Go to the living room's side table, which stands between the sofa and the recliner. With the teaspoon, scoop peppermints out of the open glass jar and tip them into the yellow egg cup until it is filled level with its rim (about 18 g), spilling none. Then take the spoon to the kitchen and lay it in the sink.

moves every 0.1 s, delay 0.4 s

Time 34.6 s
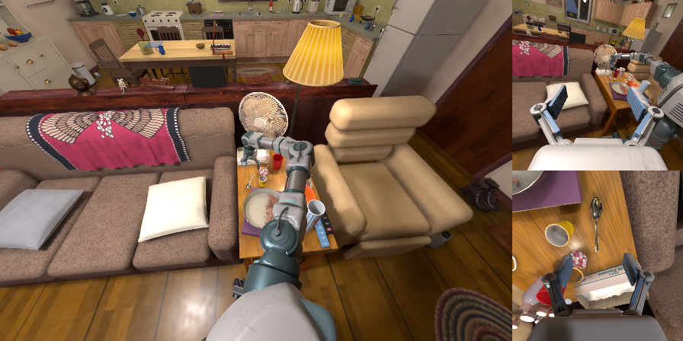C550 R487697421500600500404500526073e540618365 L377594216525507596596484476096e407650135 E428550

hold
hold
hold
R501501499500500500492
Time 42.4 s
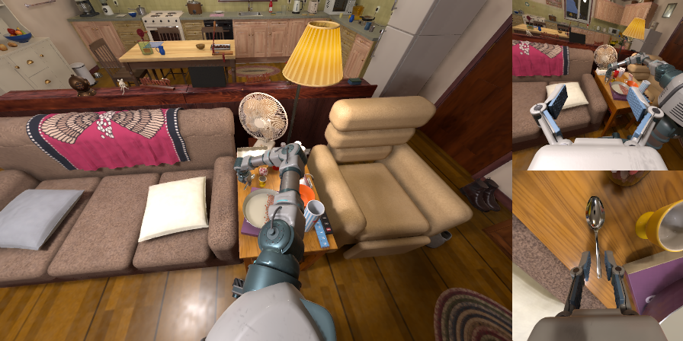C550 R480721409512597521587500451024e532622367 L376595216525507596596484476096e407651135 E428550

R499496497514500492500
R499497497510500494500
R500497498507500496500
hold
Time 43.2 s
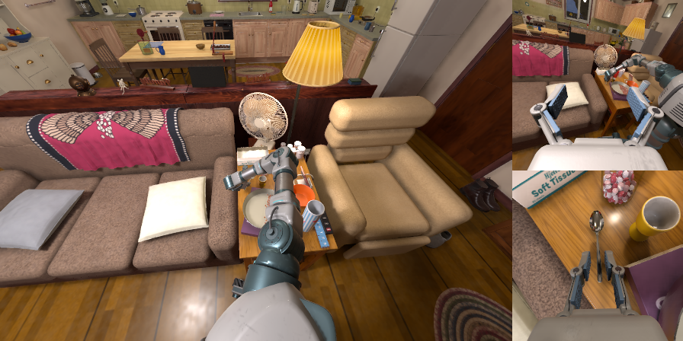C550 R479720407531577555587500451024e525628368 L377595216525507596596484476096e408651135 E428550

R501502498500499500500
R500503498500499501500
R500503498500499501500
R501502499500499500500
R501501499
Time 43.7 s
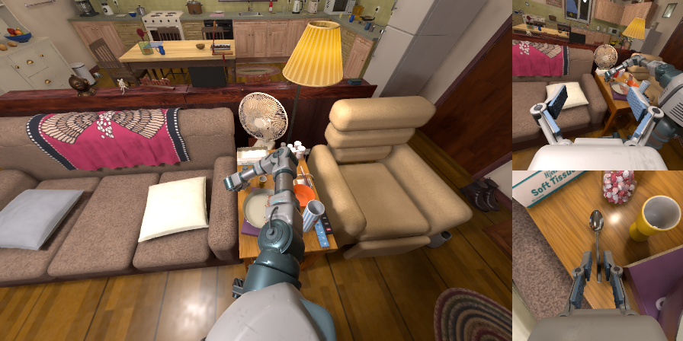C550 R479721407531577555588500452020e525628369 L377595216525507596596484476096e407651135 E428550

hold
hold
R500499499
R500500499
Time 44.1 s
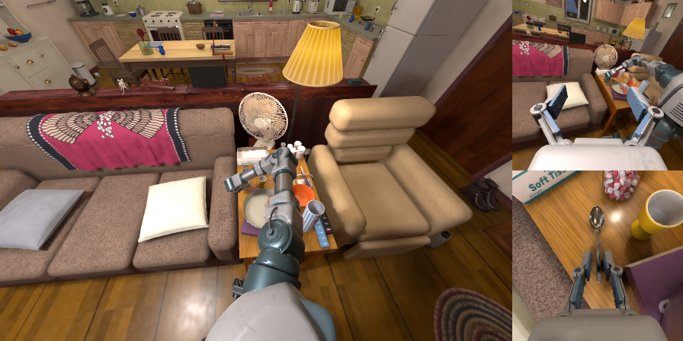C550 R479722407529578556588500453020e524628368 L377595216525507596596484476096e407651135 E428550

R500500499499500500500
hold
hold
R500500499500500500487
hold
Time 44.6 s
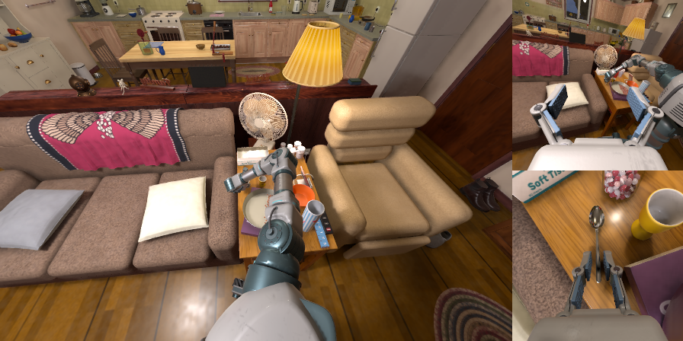C550 R479723407530578556588500453020e524629369 L376595216525507596596484476096e407651135 E428550

hold
hold
hold
hold
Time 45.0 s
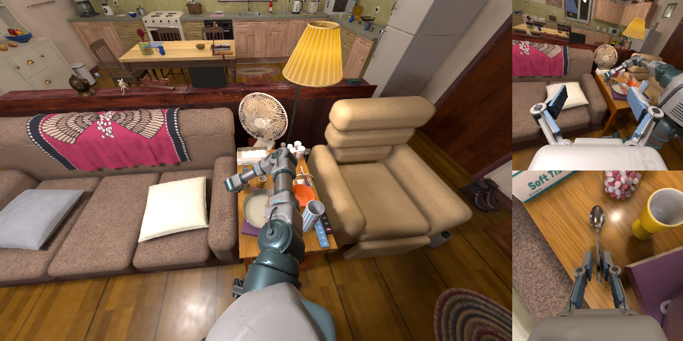C550 R479723407529578556588500453010e524629369 L376595216525507596596484476096e407651135 E428550

R502497499
R502494499
R501487500
R500481500500501500500
R501474501500502500500
R502468503500504500500
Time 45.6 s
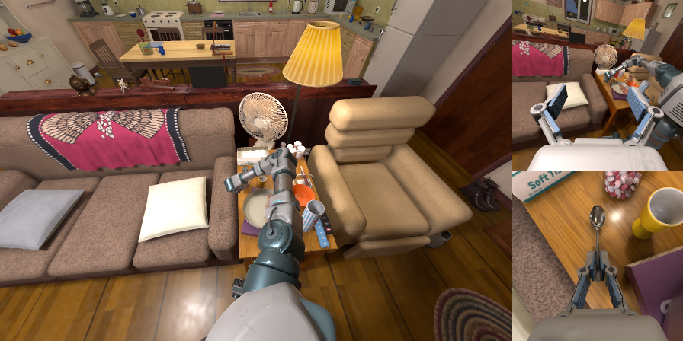C550 R479723407530578555588500453007e524629369 L377595216525507596596484476096e408651135 E428550

R502464506501507499500
R503464508501510499500
R503468511501513499500
R504474513502516499500
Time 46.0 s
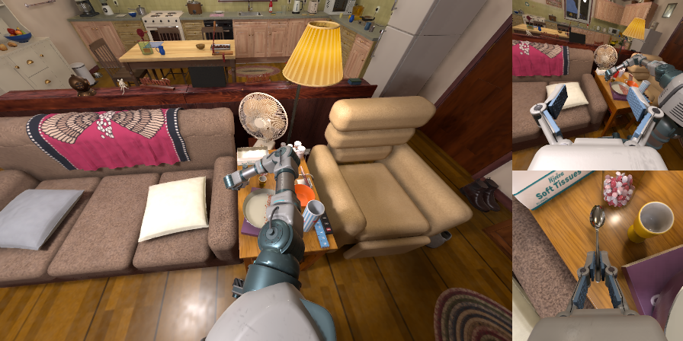C550 R480716407530578555588500452007e527626368 L377595216525507596596484476096e408651135 E428550

R503482514502517499500
R504489515502518498500
R504494515501518498500
R504497514501518498500
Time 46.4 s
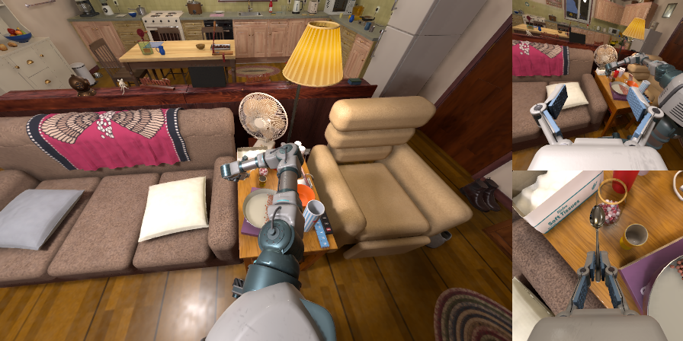C550 R481702411538577550580500440007e529623368 L377595216525507596596484476096e407651135 E428550

R504498515502519498500e473507501
R504498514502518499500
R503497512501515499500
R503498510501513499500
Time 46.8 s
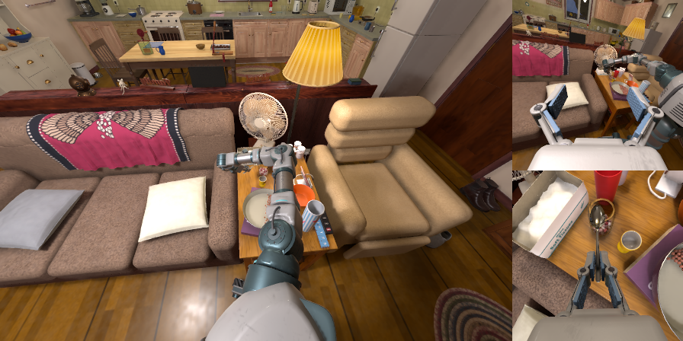C550 R482697418552576539561499421007e523625369 L377595216525507597596484476096e408651135 E428550

R503497507501509499500
R502497504501506499500
hold
hold
